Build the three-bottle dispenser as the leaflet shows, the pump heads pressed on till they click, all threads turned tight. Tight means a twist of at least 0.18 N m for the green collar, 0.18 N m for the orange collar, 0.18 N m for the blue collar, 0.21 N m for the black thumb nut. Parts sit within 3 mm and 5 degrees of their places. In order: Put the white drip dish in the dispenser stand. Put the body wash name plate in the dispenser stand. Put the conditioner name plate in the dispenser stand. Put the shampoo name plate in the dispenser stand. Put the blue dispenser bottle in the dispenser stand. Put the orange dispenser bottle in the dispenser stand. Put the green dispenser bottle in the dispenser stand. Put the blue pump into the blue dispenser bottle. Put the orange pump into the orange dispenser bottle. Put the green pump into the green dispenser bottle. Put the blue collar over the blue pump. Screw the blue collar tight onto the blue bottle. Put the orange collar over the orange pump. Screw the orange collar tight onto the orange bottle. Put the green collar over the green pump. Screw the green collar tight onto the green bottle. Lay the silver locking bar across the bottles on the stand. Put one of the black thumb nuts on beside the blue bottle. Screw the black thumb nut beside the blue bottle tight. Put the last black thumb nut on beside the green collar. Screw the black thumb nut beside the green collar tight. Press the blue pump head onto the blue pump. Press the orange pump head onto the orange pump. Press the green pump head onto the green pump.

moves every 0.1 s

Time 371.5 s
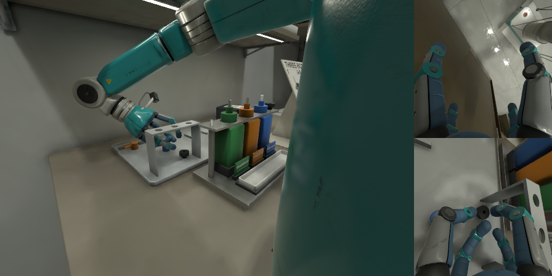C522 R476544355576563513519497402039t500478623i524500623m500531623r507500606e500476348 L392486174500600500549500587126t500573623i573500623m500427623r427500623e422452111 E440520

Rr506500493
Rr506500493
Rr505500493
Rr505500493
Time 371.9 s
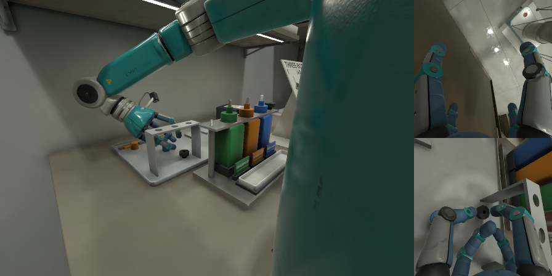C522 R476544355576563513519497402039t500479623i524500623m500531623r513500598e500476348 L392486174500600500549500587126t500573623i573500623m500427623r427500623e422452111 E440520

Rr505500493
Rr504500493
hold
Rr501500496
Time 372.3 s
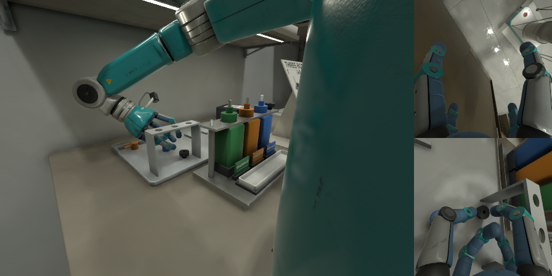C522 R476544355576563513519497402039t500479623i524500623m500531623r518500591e500476348 L392486174500600500549500587126t500573623i573500623m500427623r427500623e422452111 E440520

Rr500500496
R501499500
R502500501500501500500r500500497
R504502502r500500497e500499500
R504503502501501500500r500500497e500496499
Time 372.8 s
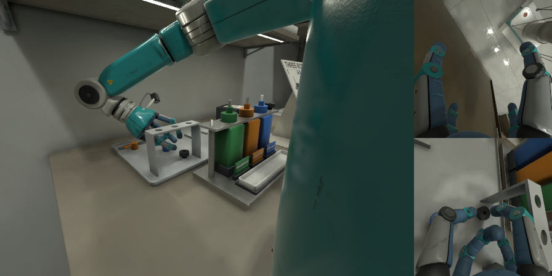C522 R476545356577563512518497402039t500479623i524500623m500531623r518500586e500477348 L392486174500600500549500587126t500573623i573500623m500427623r427500623e422452111 E440520

R504502501r500500497e500498500
R504503501500501500500r500500497e501499500
R505503500r500500497e499498500
R505503500r500500497
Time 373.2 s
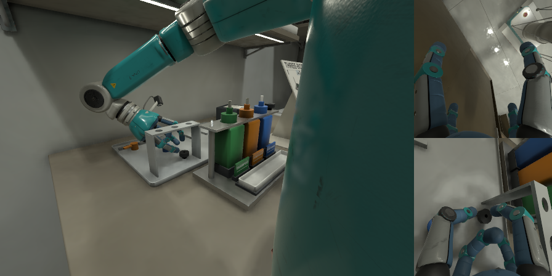C522 R478546356577563511516498401039t500479623i524500623m500531623r518500582e500475348 L392486174500600500549500587126t500573623i573500623m500427623r427500623e422452111 E440520

R504502499r499500497
R504502499
R505503499
R505503500e500498500
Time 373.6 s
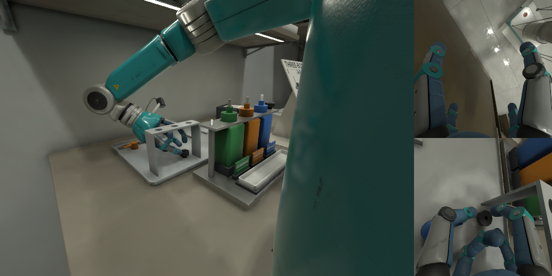C522 R480548356577563511516498401039t500479623i524500623m500531623r517500579e501475349 L392486174500600500549500587126t500573623i573500623m500427623r427500623e422452111 E440520

R504503500
R503503499
R505503499
R505503499
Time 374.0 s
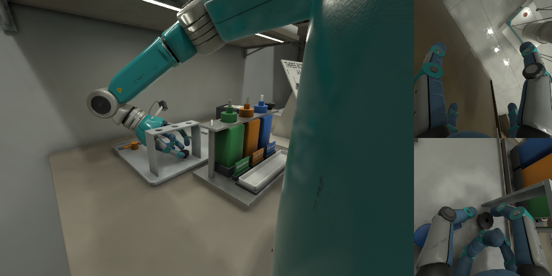C522 R481550356577563511516498401039t500479623i524500623m500531623r517500579e501475349 L392486174500600500549500587126t500573623i573500623m500427623r427500623e422452111 E440520

R504503499
R504502499
hold
hold
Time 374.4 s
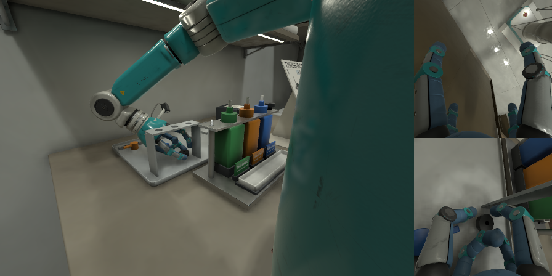C522 R483551356577563511516498401039t500479623i524500623m500531623r517500579e502476349 L392486174500600500549500587126t500573623i573500623m500427623r427500623e422452111 E440520

R500499500
hold
hold
Rt500505501m500496501
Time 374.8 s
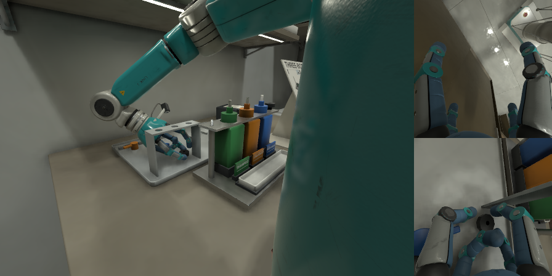C522 R482551356577563511516498401039t500479623i524500623m500531623r517500579e502476349 L392486174500600500549500587126t500573623i573500623m500427623r427500623e422452111 E440520

Rt500506501
Rt500506501m500496501
Rt500508500m500496501
Rt500509498m500496501
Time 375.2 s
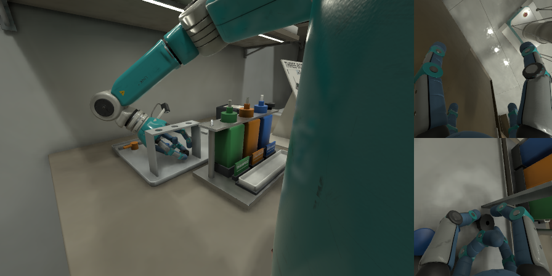C522 R482551356577563511516498401026t500487624i524500623m500527625r517500579e502476349 L392486174500600500549500587126t500573623i573500623m500427623r427500623e422452111 E440520

Rt500510497m500496501
Rt500511496m500496501
Rt500511496
Rt500510496m500493499
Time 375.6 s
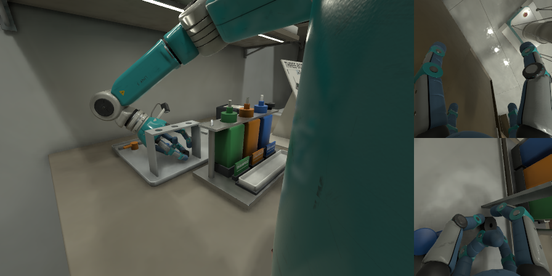C522 R482551356577563511516498401022t500495622i524500623m500530627r517500579e502476349 L392486174500600500549500587126t500573623i573500623m500427623r427500623e422452111 E440520

Rt500511495
Rt500512493
Rt500513492
R501498499
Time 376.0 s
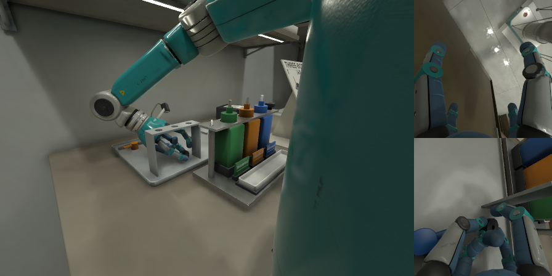C522 R482551356577563511516498401020t500501620i524500623m500534628r517500579e502476349 L392486174500600500549500587126t500573623i573500623m500427623r427500623e422452111 E440520

R497493499
R493488502499500500500
R490484511497500500500e490491494
R491483522495500500500e490491493
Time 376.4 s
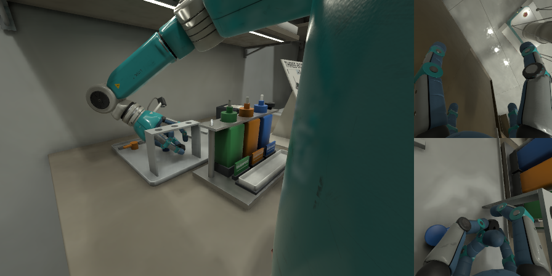C522 R479546359577563509516494402020t500502619i524500623m500536628r517500579e500473348 L392486174500600500549500587126t500573623i573500623m500427623r427500623e422451111 E440520

R499488531494500500500
R509496535494500500500
R519504533494500500500
R522509528495500500500
